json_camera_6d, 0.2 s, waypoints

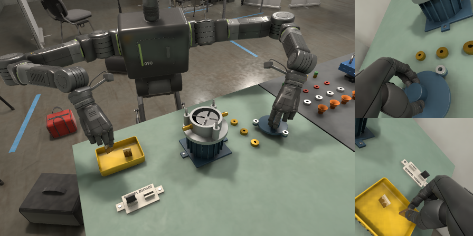R -220 79 732, 5 76 65, 62 49 -61, 0, tips 16 40 125, 17 55 126, 6 45 63, -10 43 56, -22 42 51. L 360 12 841, 5 76 65, 54 -56 62, 28, tips 15 -25 124, 24 -68 125, 6 -68 125, -10 -43 56, -22 -42 51. Base. Camera 1417, -5 -76 -65
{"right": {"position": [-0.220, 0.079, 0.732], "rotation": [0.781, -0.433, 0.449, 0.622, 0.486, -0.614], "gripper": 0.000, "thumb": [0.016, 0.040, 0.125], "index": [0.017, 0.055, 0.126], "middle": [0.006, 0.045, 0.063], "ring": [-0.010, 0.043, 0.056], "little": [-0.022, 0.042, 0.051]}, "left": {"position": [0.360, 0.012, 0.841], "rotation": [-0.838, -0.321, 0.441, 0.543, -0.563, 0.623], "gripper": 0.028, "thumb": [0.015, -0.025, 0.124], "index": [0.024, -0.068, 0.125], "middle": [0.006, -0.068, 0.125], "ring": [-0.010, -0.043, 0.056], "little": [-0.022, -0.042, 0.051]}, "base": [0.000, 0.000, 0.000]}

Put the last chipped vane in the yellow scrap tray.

{"right": {"position": [-0.220, 0.082, 0.735], "rotation": [0.782, -0.433, 0.448, 0.621, 0.485, -0.615], "gripper": 0.000, "thumb": [0.017, 0.049, 0.122], "index": [0.018, 0.045, 0.123], "middle": [0.006, 0.045, 0.063], "ring": [-0.010, 0.042, 0.056], "little": [-0.022, 0.042, 0.051]}, "left": {"position": [0.360, 0.011, 0.841], "rotation": [-0.838, -0.320, 0.441, 0.543, -0.564, 0.622], "gripper": 0.013, "thumb": [0.017, -0.048, 0.117], "index": [0.022, -0.054, 0.120], "middle": [0.006, -0.058, 0.121], "ring": [-0.010, -0.044, 0.056], "little": [-0.021, -0.042, 0.051]}, "base": [0.000, 0.000, 0.000]}
